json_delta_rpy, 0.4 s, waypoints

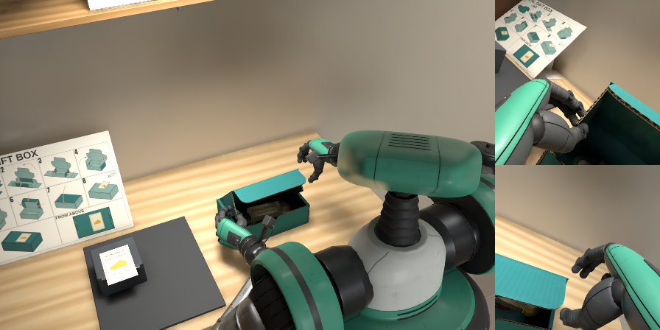R 489 -108 1071, 34 17 -93, 94 -17 31, 53, tips 15 13 125, 24 81 126, 7 81 125, -10 40 66, -22 39 59. L 531 105 962, 85 -45 -28, -52 -83 -23, 3, tips 17 -41 123, 24 -60 126, 7 -57 125, -10 -43 56, -22 -42 51. Base. Camera -410 470 1912, 72 -32 -61, -43 -90 -4

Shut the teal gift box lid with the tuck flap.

{"right": {"position": {"x": 14.6, "y": 77.4, "z": 7.0}, "rotation": {"roll": -11.6, "pitch": 9.1, "yaw": 5.5}, "thumb": {"thumb_x": 0.0, "thumb_y": -0.1, "thumb_z": 0.0}, "index": {"index_x": 0.0, "index_y": 0.1, "index_z": 0.0}, "ring": {"ring_x": 0.0, "ring_y": 0.1, "ring_z": -0.7}, "little": {"little_x": 0.5, "little_y": 0.1, "little_z": -0.9}}, "left": {"position": {"x": 0.2, "y": -0.5, "z": -0.2}, "rotation": {"roll": 0.1, "pitch": 0.1, "yaw": -0.3}, "grip": 0.00, "thumb": {"thumb_x": 0.5, "thumb_y": -10.2, "thumb_z": -4.0}, "index": {"index_x": -1.4, "index_y": 10.2, "index_z": -3.4}, "middle": {"middle_x": 0.0, "middle_y": 0.5, "middle_z": -0.2}, "ring": {"ring_x": -0.1, "ring_y": -0.2, "ring_z": -0.3}, "little": {"little_x": 0.5, "little_y": 0.4, "little_z": 0.7}}}
